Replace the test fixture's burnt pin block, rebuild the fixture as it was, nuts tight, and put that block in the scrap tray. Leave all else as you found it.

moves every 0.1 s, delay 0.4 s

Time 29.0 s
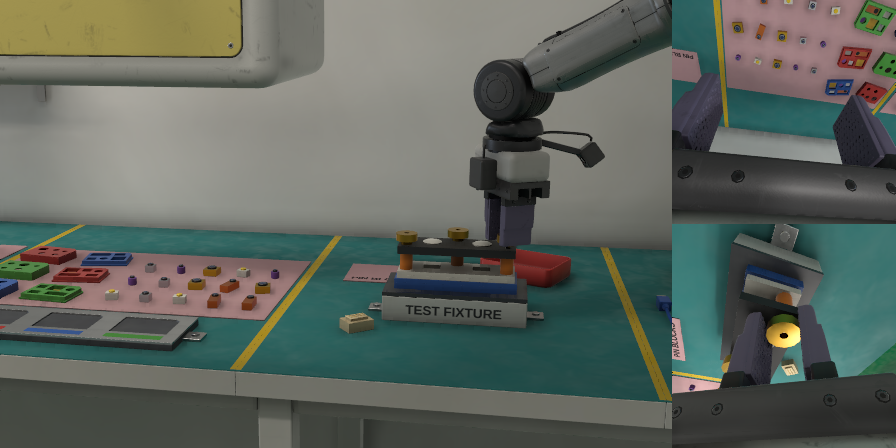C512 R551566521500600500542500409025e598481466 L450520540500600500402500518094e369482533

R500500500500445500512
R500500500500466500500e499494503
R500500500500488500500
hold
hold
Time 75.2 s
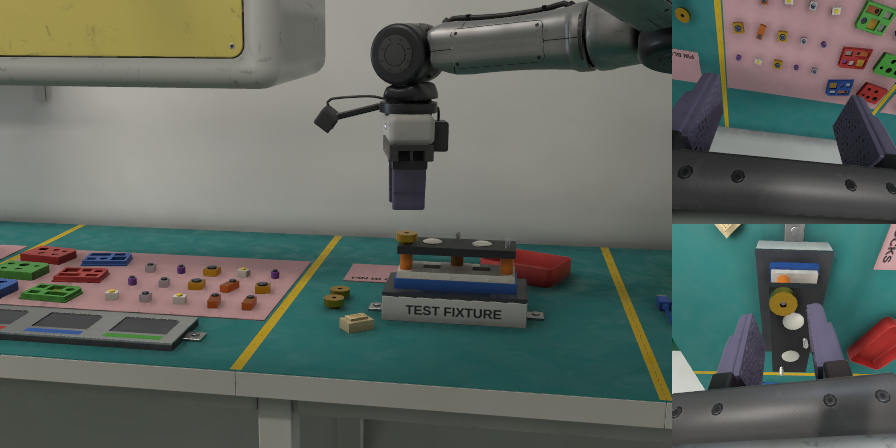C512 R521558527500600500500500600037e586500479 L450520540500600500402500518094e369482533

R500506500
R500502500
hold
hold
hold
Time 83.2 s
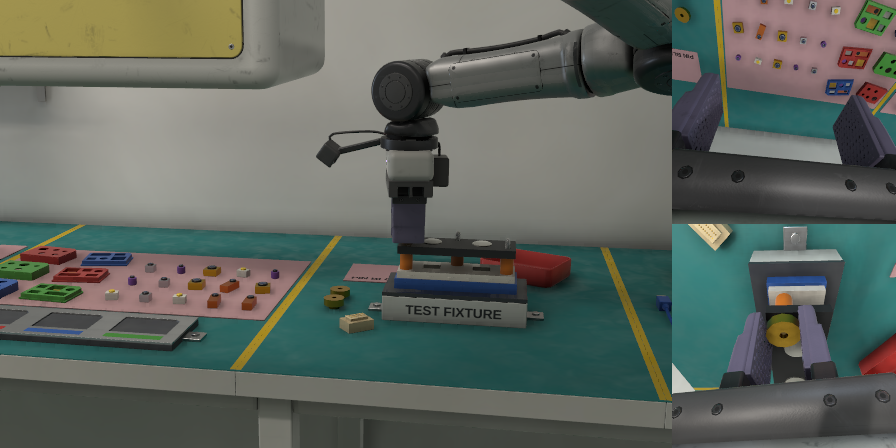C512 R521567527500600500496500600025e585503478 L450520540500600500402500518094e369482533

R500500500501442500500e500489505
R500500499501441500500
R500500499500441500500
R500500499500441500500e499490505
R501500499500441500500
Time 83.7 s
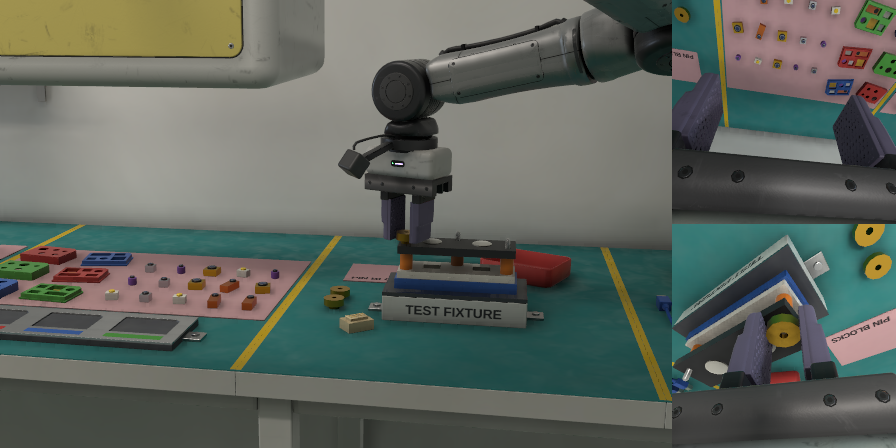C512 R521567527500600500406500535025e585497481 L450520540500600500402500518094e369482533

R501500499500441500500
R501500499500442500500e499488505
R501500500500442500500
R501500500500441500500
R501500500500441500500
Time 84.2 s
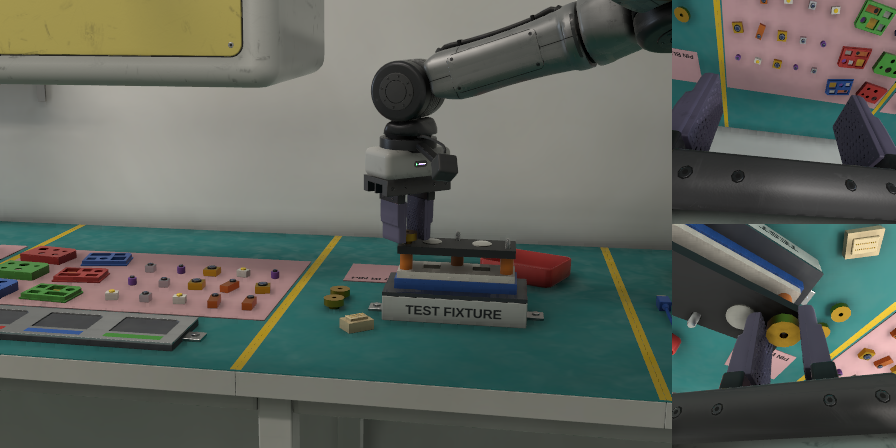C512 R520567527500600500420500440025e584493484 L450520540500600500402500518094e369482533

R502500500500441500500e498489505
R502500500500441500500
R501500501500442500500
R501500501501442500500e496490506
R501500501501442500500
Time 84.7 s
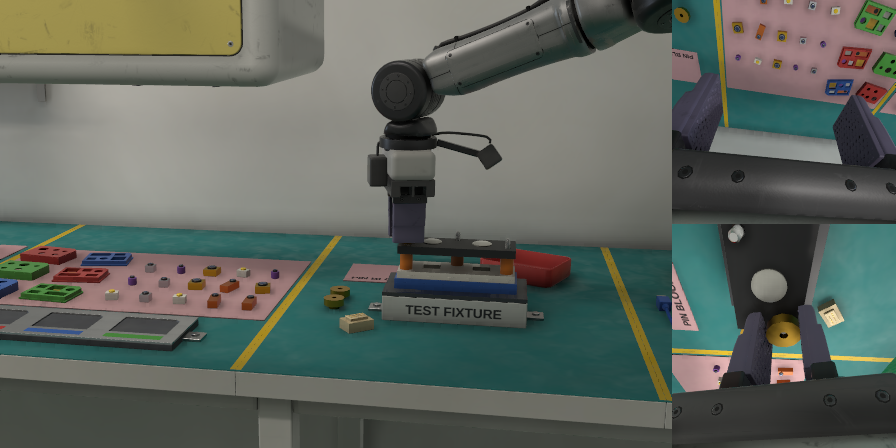C512 R520566527500600500519500402025e584488486 L450520540500600500402500518094e369482533

R501500501501442500500
R501500501501441500500
R501500501501441500500e496490505
R500500501500445500511
R500500501500466500500
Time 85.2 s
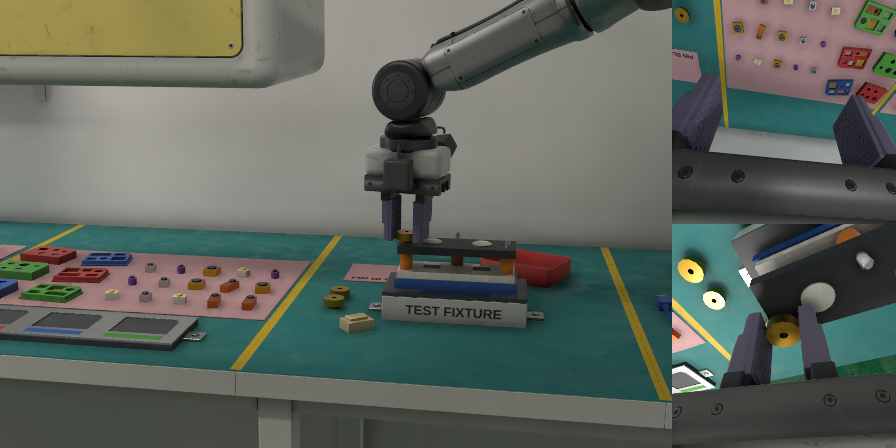C512 R521566526500600500599500484025e582481489 L450520540500600500402500518094e369482533

hold
R500500501501498500500
hold
hold
hold
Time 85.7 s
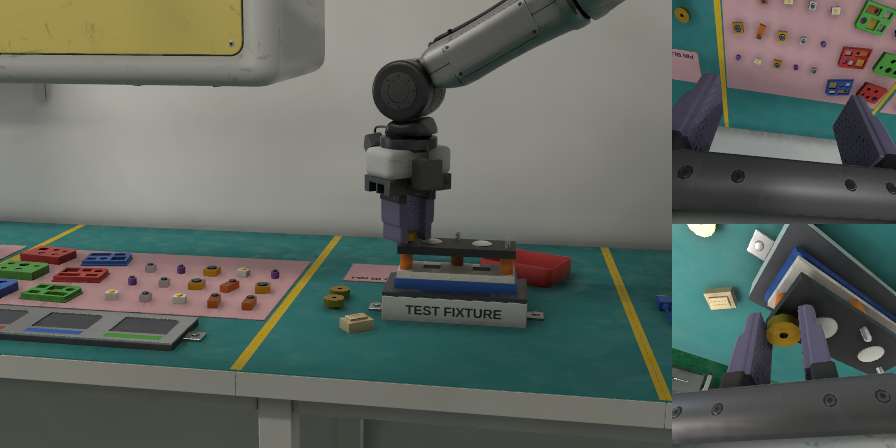C512 R521566526500600500583500555025e581478491 L450520540500600500402500518094e369482533

hold
R500500500500525501500
R500500500500550501500
R500500500499558500500e502508497
R500500500499559500500
R500500500500559500500
R501500499500558500500e502509496
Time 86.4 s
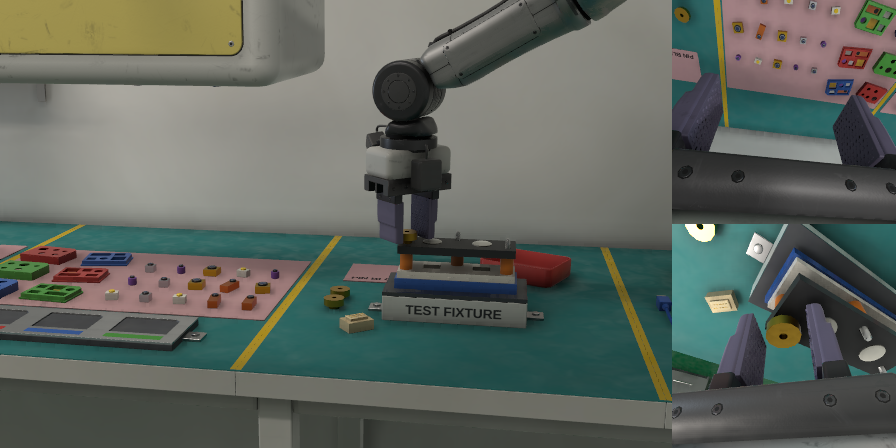C512 R521566527500600501590500543036e581479490 L450520540500600500402500518094e369482533

R500500500500558500500
R500500500500558500500
R500500500500558500500e502508496
R500500500500559500500
R500500501500559500500
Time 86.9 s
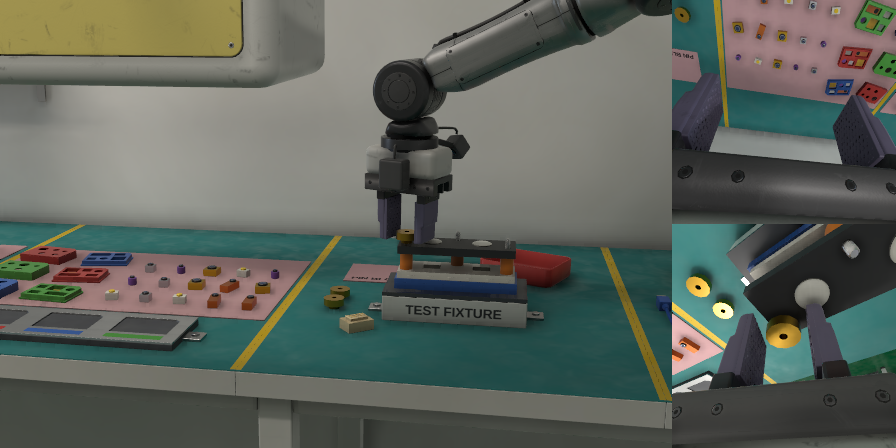C512 R521566527500600500571500430036e583484487 L450520540500600500402500518094e369482533

R500501500499559500500e501510496
R500500500500558500500
R500500500500559500500
R500500500500559500500e501508496
R500500499500559500500
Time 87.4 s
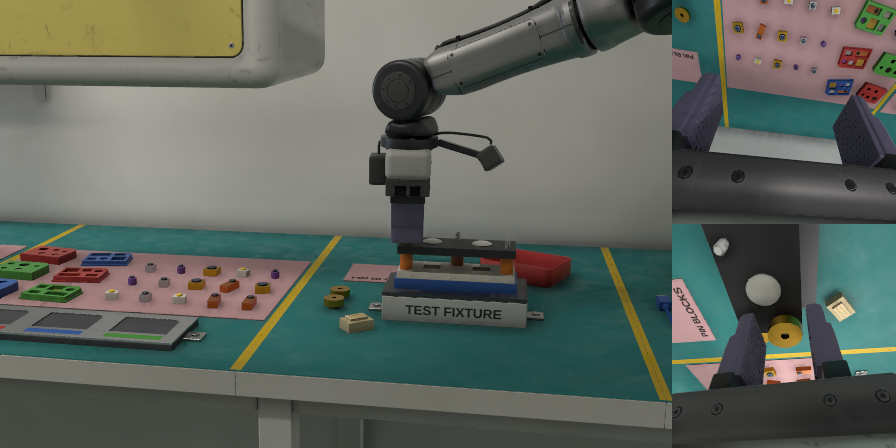C512 R521566527500600501479501402036e584489485 L450520540500600500402500518094e369482533

R500500500500558500500
R500501500500558500500e500510496
R500500500500559500500
R500500500500559500500
R500500500500559500500e501509495
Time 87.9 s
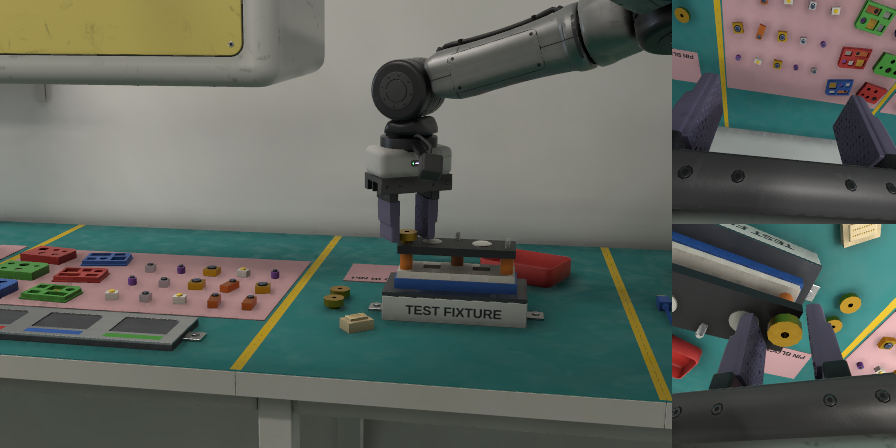C512 R521566527500600500403500475036e585494483 L450520540500600500402500518094e369482533

R500500500500558500500
R500500500500558500500
R500501500500554500478e500509495
R500500500500534500500
hold
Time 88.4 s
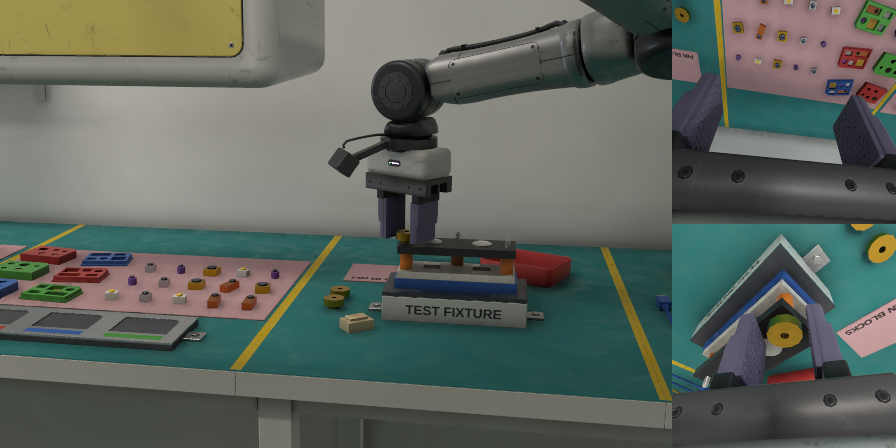C512 R521566527500600500444500583036e585501480 L450520540500600500402500518094e369482533

hold
R500500500500496500500
R500500500500475500500
R499500500500453500500
R499500500500443501500e501488505
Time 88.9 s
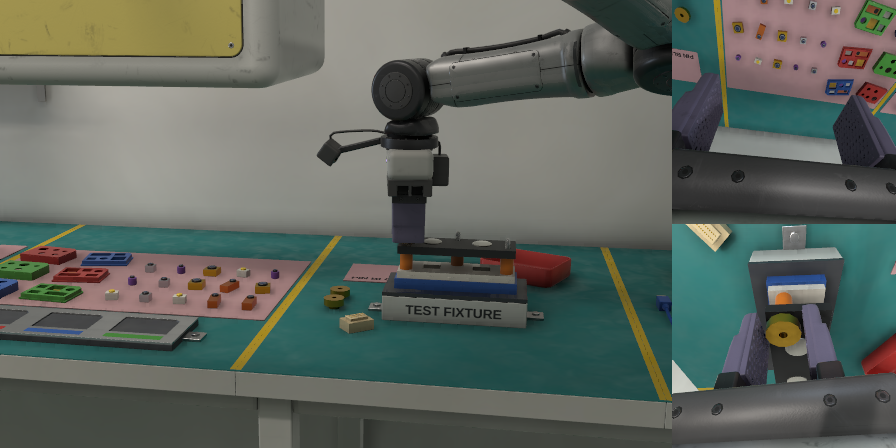C512 R521566527500600500504500600026e585503478 L450520540500600500402500518094e369482533

R500500500500442501500
R500500500500441500500
R500500499500441500500e500490505
R500500499500441500500
R500500499500442501500e500488505
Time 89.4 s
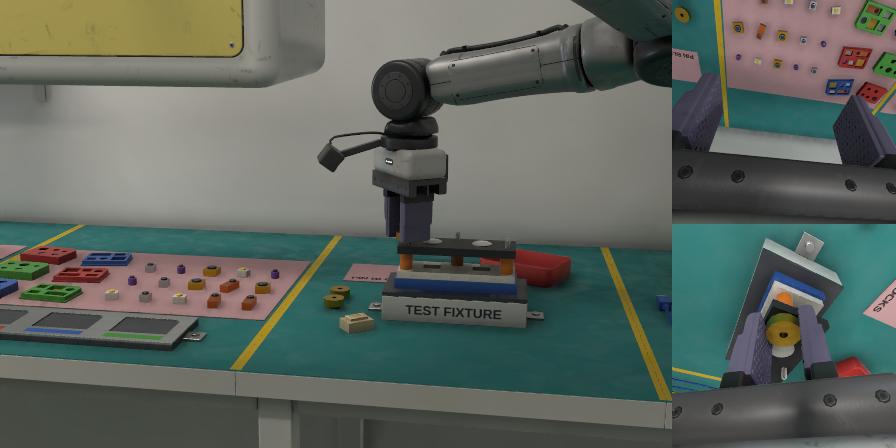C512 R521566527500600500448500585026e585500480 L450520540500600500402500518094e369482533

R500500499500441501500
R501500499500441500500
R501500499500442500500e500490504
R501500499500442500500
R501500499500442500500
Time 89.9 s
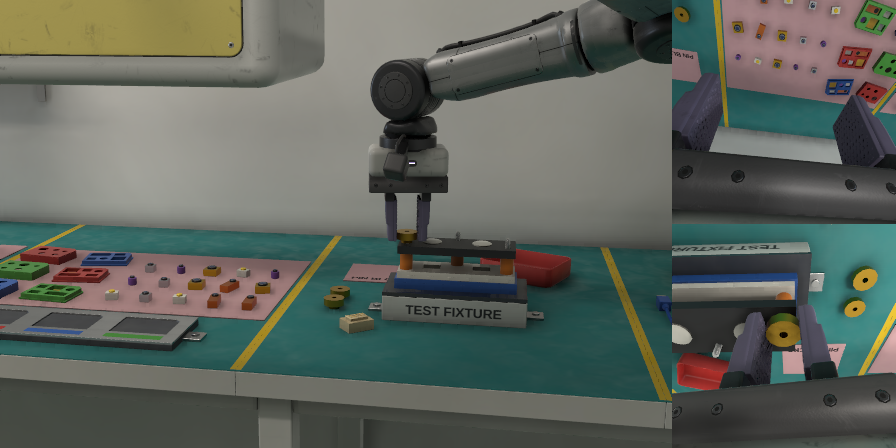C512 R521566527500600500402500480026e584493483 L450520540500600500402500518094e369482533

R502500500500441500500e499489504
R502500500500441500500
R502500500500441500500
R502500500500442500500e499489504
R502500501500442500500
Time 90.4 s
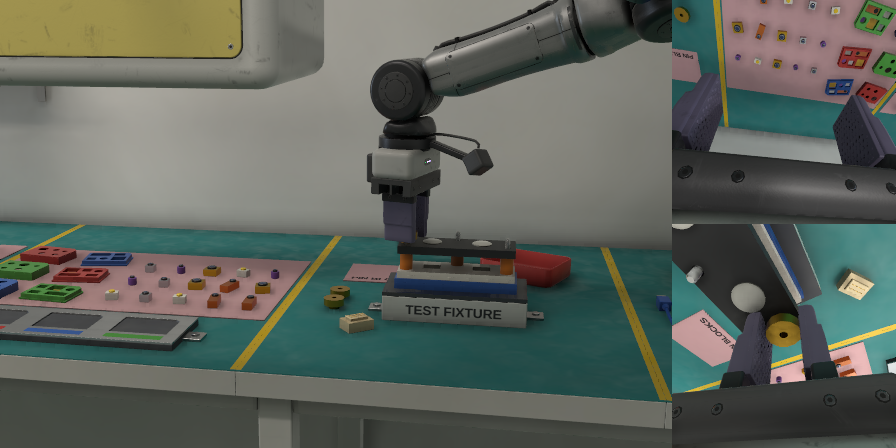C512 R520566527500600500464500407026e584490485 L450520540500600500402500518094e369482533

R502500501500441500500
R501500501500441500500e497490505
R501500501501441500500
R501500501501441500500
R501500501500441500500
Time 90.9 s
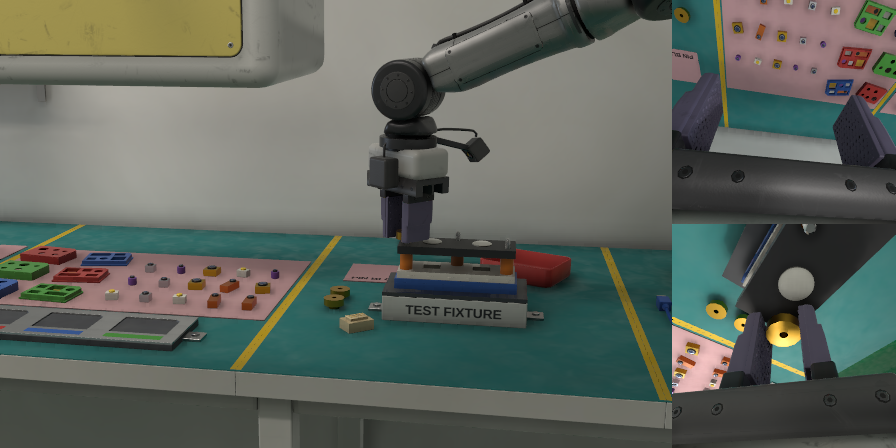C512 R520566526500600500575500434026e583483488 L450520540500600500402500518094e369482533

R500500501500446500511e495490506
R500500501500466500500
hold
hold
R500500501500500501500
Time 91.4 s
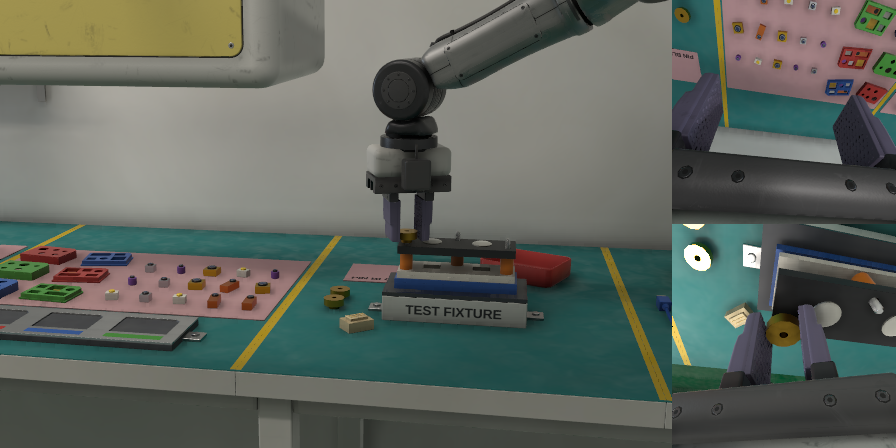C512 R521566526500600500596500528026e582479490 L450520540500600500402500518094e369482533

hold
R500500500500500500500
hold
hold
hold
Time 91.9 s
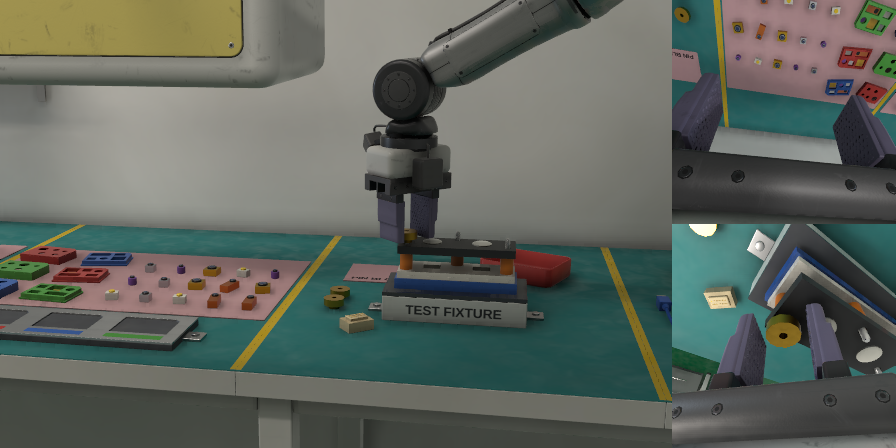C512 R521566527500600500583500556037e581477491 L450520540500600500402500518094e369482533

R500500500500525500500
R500500500500550500500
R500500500500558500500
R500500500500558500500e503507496
R500500500500558499500
R500500500499559499500
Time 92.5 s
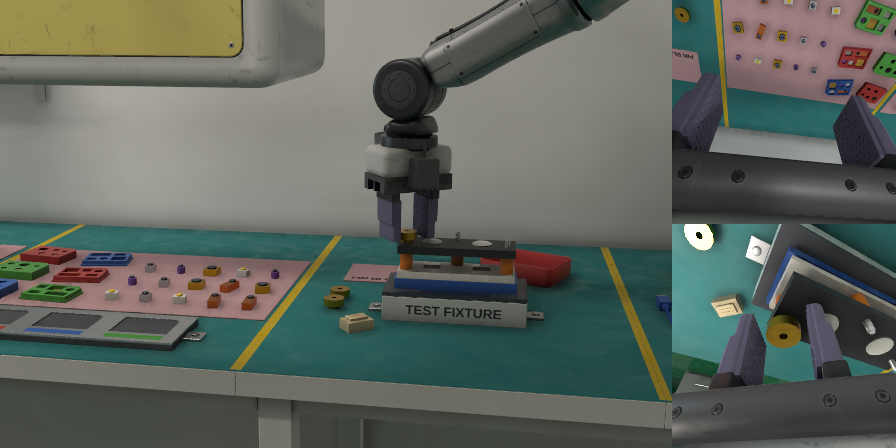C512 R521566527500600500598500522037e582480490 L450520540500600500402500518094e369482533

R500500500500559500500
R500500500500558500500e503506496
R500500499500559500500
R500500500500559500500
R500501500500559500500
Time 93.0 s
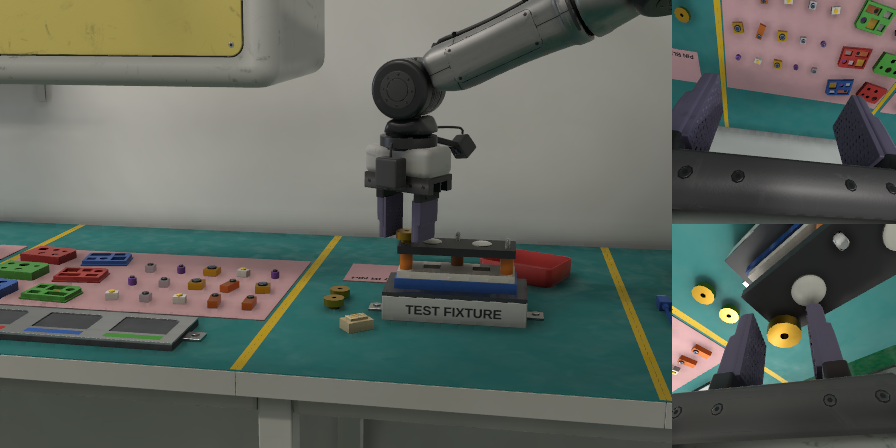C512 R521566527500600500571500430037e583483488 L450520540500600500402500518094e369482533

R500500500500558500500e501509496
R500500500500558500500
R500500500500558500500e501508496
R500500500500559500500
R500500500499559500500
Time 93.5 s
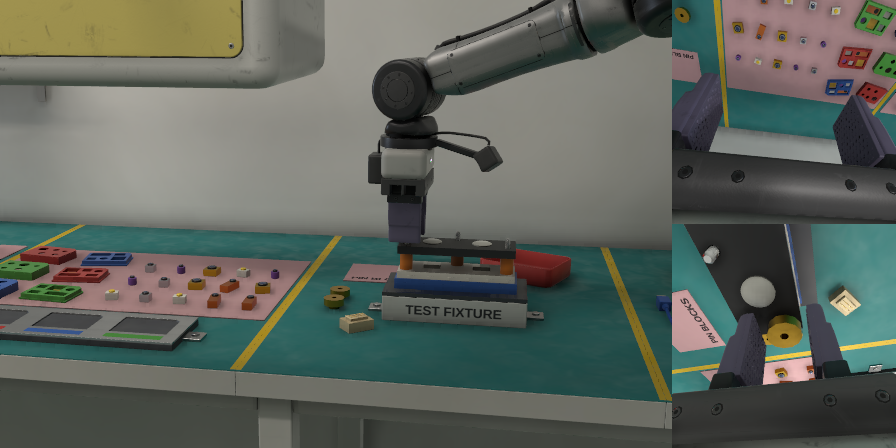C512 R521566527500600500468500405037e584489485 L450520540500600500402500518094e369482533

R500500500500559500500e501509496
R501500500500558500500
R500500500500558500500
R500501500500559500500e500509496
R499501500500559500500
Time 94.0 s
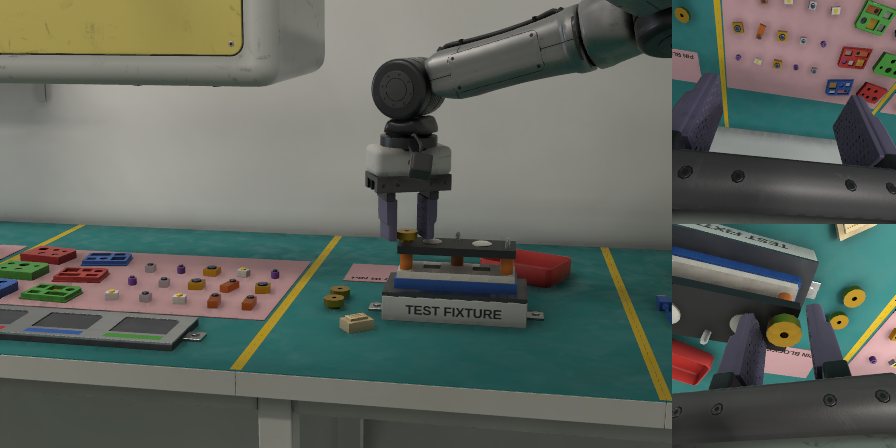C512 R521566527500600500401500486037e585494483 L450520540500600500402500518094e369482533

R500499500500558500500
R500500499500558500500e500509495
R500500500500554500478
R500500501500534500500
R500500500500512500500
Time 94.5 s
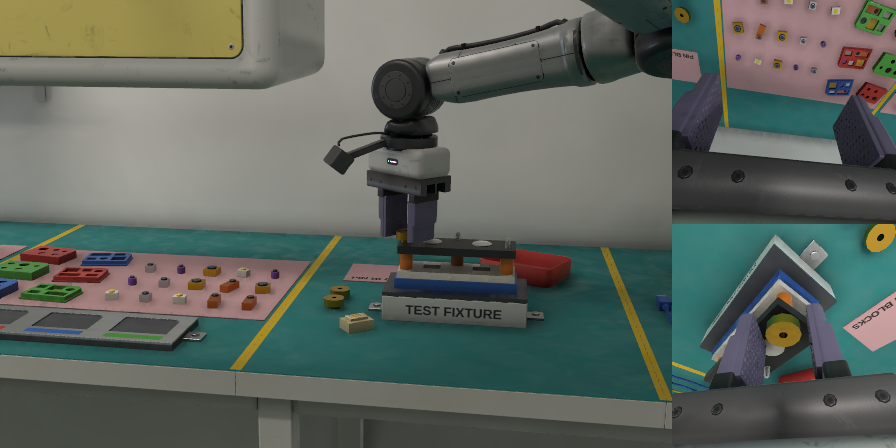C512 R521566527500600500444500583037e585499480 L450520540500600500402500518094e369482533

hold
R500500500500496500500
R500500500500475500500
R500500500500453500500
R500500500500443500500e500488506
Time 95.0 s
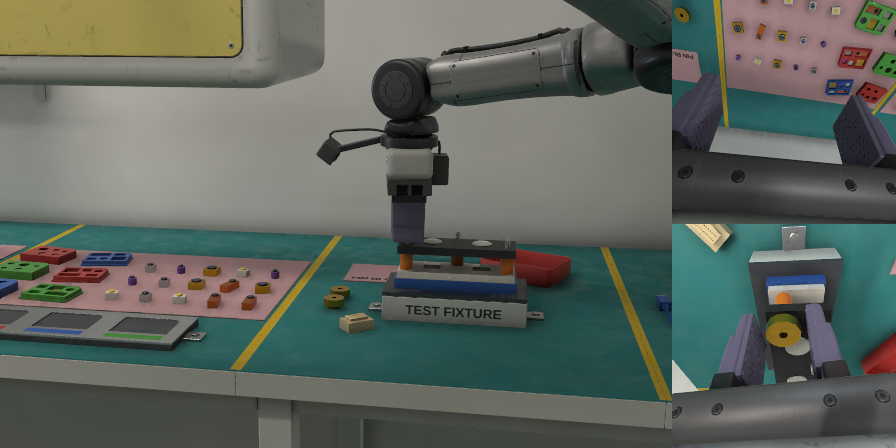C512 R521566527500600500504500600031e585503478 L450520540500600500402500518094e369482533

R500500500500441500500
R500500500500441500500
R500500500500442500500e500490505
R500500499500442500500
R500500499500441500500e500488505
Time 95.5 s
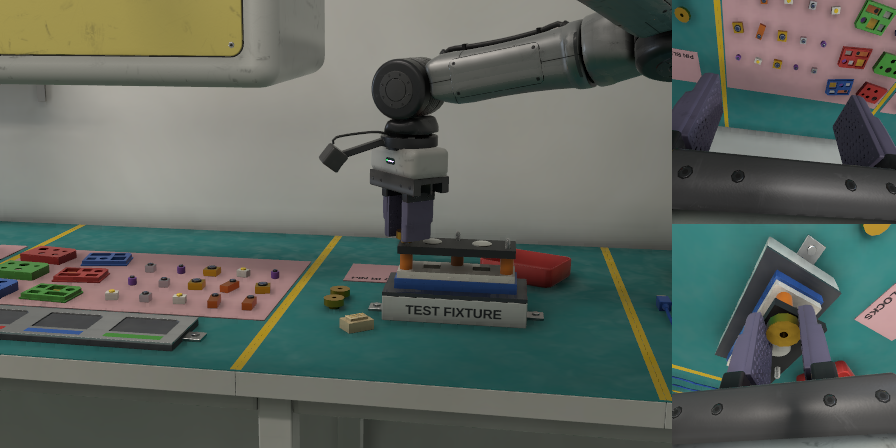C512 R521566527500600500430500572025e585499480 L450520540500600500402500518094e369482533

R500500499500441500500
R501500499500442500500
R501500499500442500500e500489504
R501500499500441500500
R501500500500441500500
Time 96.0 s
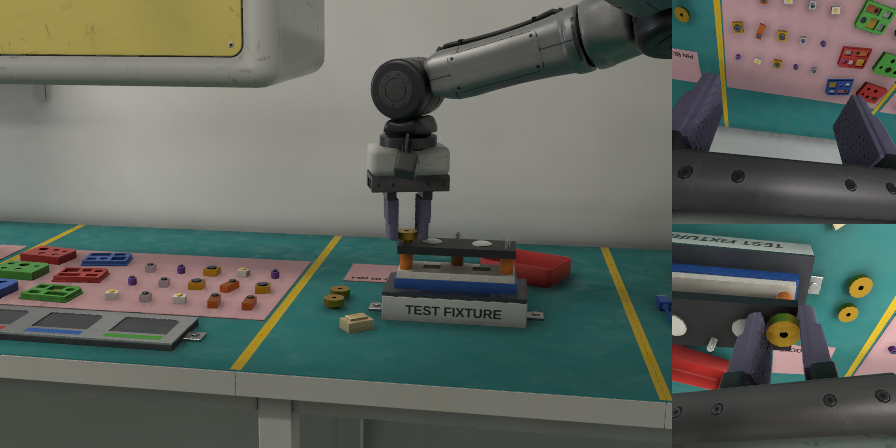C512 R521566527500600500402500480025e585494483 L450520540500600500402500518094e369482533

R501500500500441500500e498490505
R501500500500442500500
R501500500500442500500
R501500500500441500500e497491505
R501500500500441500500
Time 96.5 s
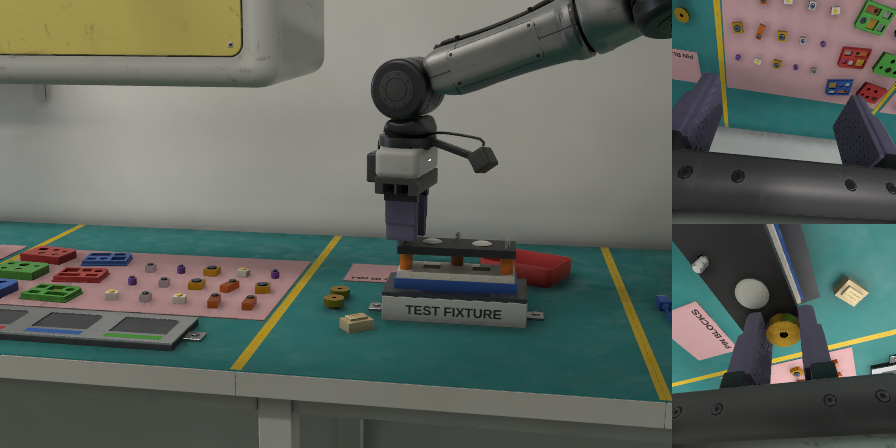C512 R520566527500600500475500403025e584489485 L450520540500600500402500518094e369482533

R501500501500442500500
R501500501500442500500e497490505
R501500501500441500500
R501500501501441500500
R501500501501441500500e496491505
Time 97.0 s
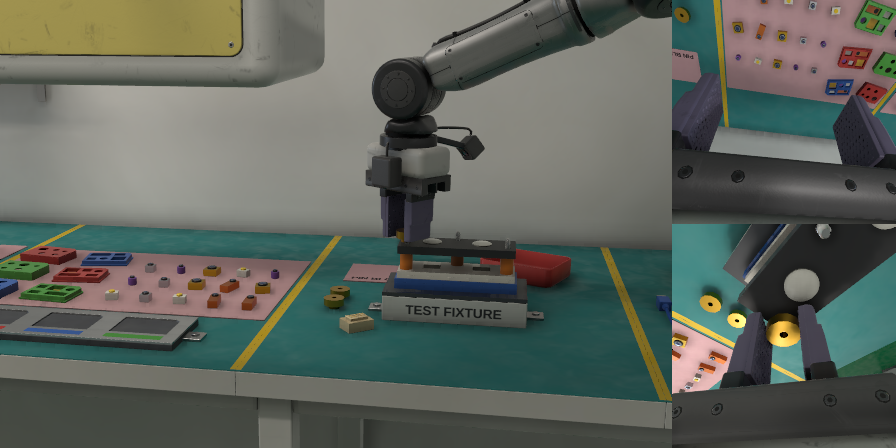C512 R520566526500600500575500434025e583484488 L450520540500600500402500518094e369482533

R500500501500445500512
R500500501500466500500
hold
hold
hold
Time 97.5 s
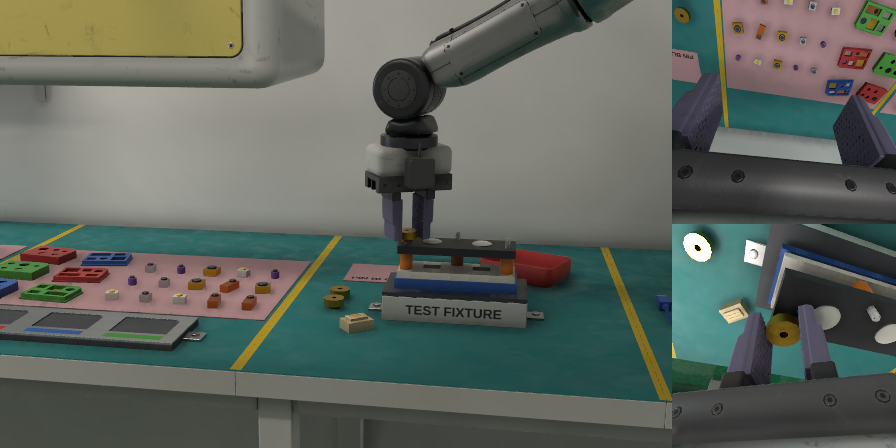C512 R521566526500600500588500547025e581478491 L450520540500600500402500518094e369482533

hold
R500500500500524500500
R500500500500549500500e502507497
R500500500500558500500
R500500500500559500500
R501500500500559500500e503507496
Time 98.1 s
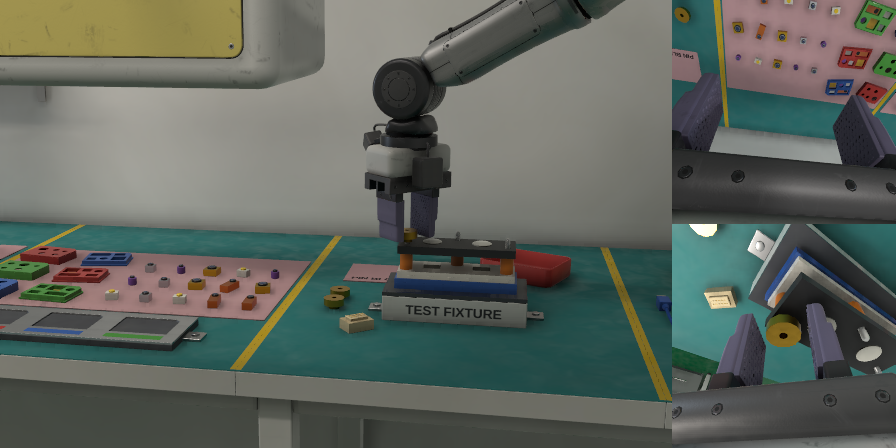C512 R521566527500600500590500543037e581478490 L450520540500600500402500518094e369482533

R500500500500558500500
R500500500500558500500
R500501500500559500500
R500501500500559500500e501508497
R500500500499559500500
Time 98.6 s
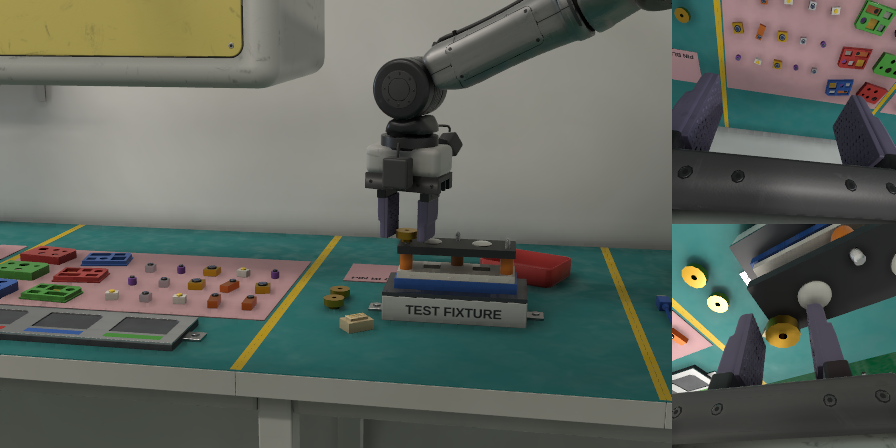C512 R521566527500600500585500447037e583482488 L450520540500600500402500518094e369482533

R500499500499558500500
R500500500500558500500
R500501500500559500500e501509496
R500501500500559500500
R500500500500558499500
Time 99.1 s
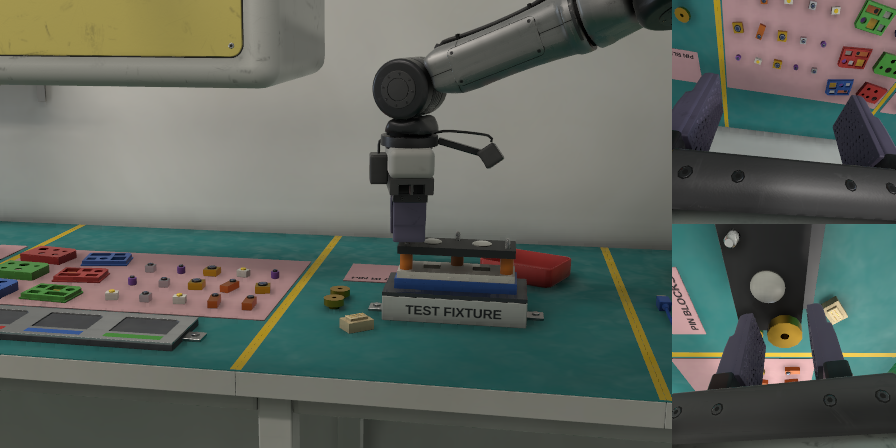C512 R521566527500600500490500400037e584487486 L450520540500600500402500518094e369482533

R500500499499558500500e501508496
R500500500500559500500
R500500500500559500500
R500500500500559500500e501509495
R500500500500559500500
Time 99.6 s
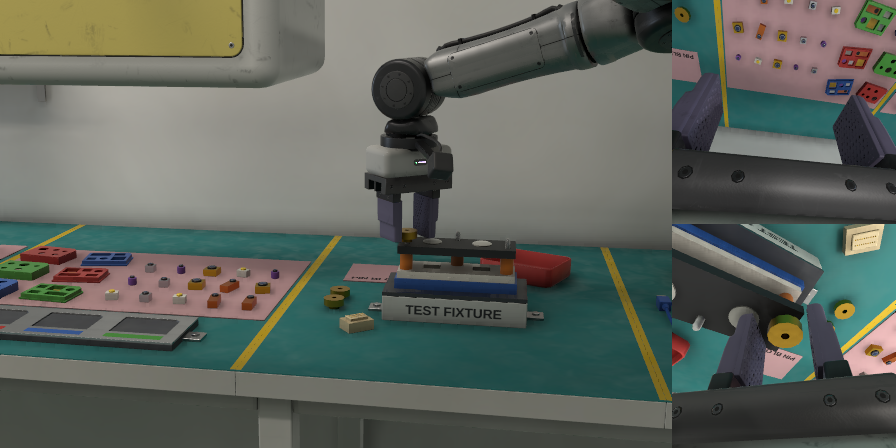C512 R521566527500600500403500475037e585493483 L450520540500600500402500518094e369482533

R500500500500559500500
R500501500500558500500e499510496
R500501500500558500500
R500500500500554500478
R500500500500534500500
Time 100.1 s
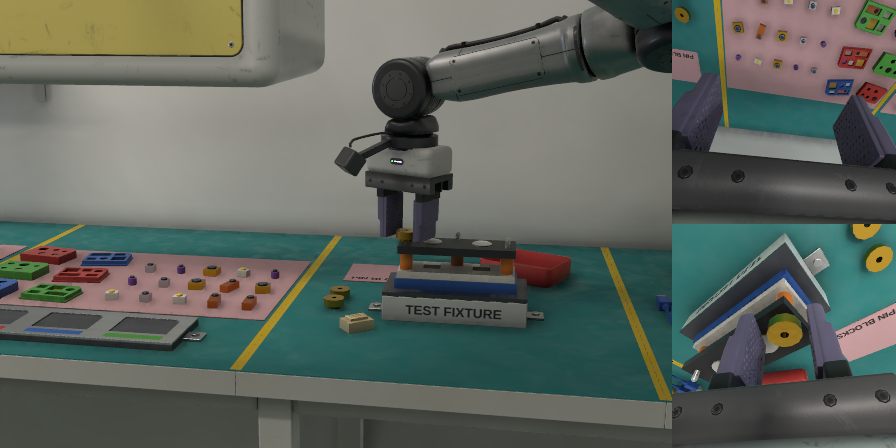C512 R521566527500600500435500576037e585499480 L450520540500600500402500518094e369482533

R500500500500512500500
hold
R500500500500496500500
R500500500500475500500e500493504
R500500500500453500500
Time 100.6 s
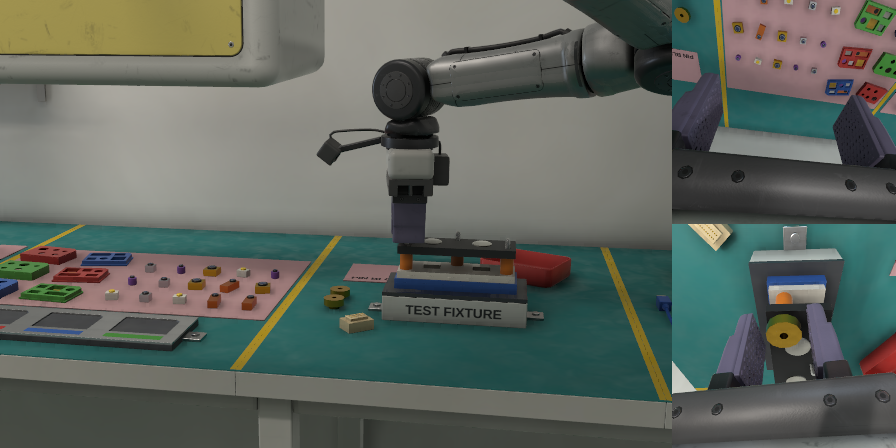C512 R521566527500600500504500600028e585503478 L450520540500600500402500518094e369482533

R500500500500443500500
R500500500500441500500e500488506
R500500500500441500500
R500500499500442500500
R500500499500442500500e500489505
